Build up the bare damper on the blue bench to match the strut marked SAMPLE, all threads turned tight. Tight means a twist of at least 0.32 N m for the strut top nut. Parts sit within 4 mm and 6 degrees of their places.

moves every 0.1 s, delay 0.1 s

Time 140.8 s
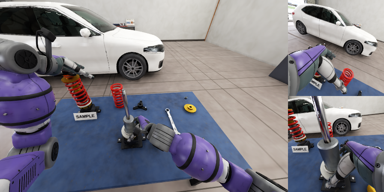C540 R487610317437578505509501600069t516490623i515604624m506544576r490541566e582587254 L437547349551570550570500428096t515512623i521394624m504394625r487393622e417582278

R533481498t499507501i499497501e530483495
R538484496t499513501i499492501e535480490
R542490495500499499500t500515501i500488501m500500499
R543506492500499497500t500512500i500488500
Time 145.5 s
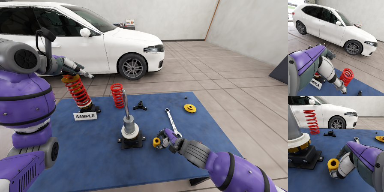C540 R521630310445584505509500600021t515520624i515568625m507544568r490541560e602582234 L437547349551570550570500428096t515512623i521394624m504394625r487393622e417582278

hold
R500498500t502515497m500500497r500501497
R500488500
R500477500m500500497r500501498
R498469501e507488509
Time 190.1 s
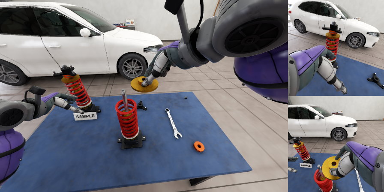C540 R503536315443582506509500600019t517525624i516573625m507544563r490543556e593533276 L425577328549577541565499424096t515512623i521395624m504394626r488393622e403591235

R470499503499500500500
R469499503
R473499502
R479500502
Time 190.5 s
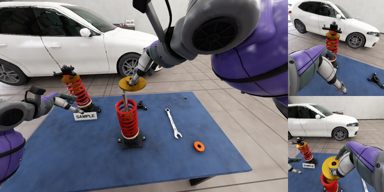C540 R491536316443582504509501600019t518525624i516573625m507544563r490543556e583531283 L425577328549577541565499424096t515512623i521395624m504394626r488393622e403591235

R486506502
R491511501
R496514500
R499515499t501524492
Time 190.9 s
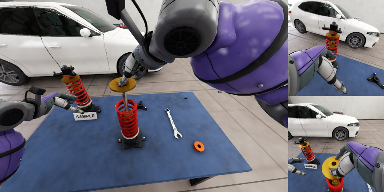C540 R486539317443582505509501600019t518525624i516573625m507544563r490543556e579533284 L425577328549577541565499424096t515512623i521395624m504394626r488393622e403591235

R501519500
R501524500e507513496
R500530500
R500533500
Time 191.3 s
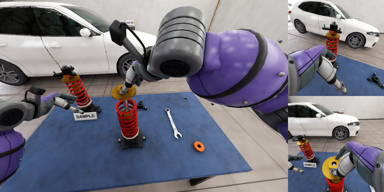C540 R486548316443582505509501600018t517525624i516573625m507544563r490543556e581539283 L425577328549577541565499424096t515512623i521395624m504394626r488393622e403591235

R500530500
R500522500
R500517500
R500513500
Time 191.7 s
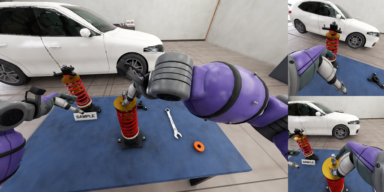C540 R485560316443582505509501600018t516525624i516573625m507544563r490543556e582546281 L425577328549577541565499424096t515512623i521395624m504394626r488393622e404591235

R501507500
hold
R500501500
hold
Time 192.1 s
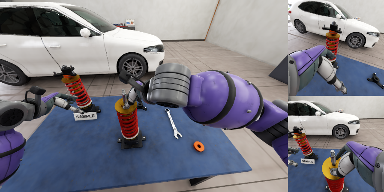C540 R486563317443582505509500600020t516524624i516573625m507544563r490543556e582547281 L425577329549577541565499424096t515512623i521395624m504394626r488393622e404591235

hold
Rt502517496i501482496
Rt500505499i500495499
Rt500499500i500501500
Rt500499500i500501500
Rt500498500i500502500
R500501500t500498500i500502500
Rt500492500i500506500m500499502r500499502
Rt499490500i499508500m500499506r500499505
Rt498490500i499508500r500498507
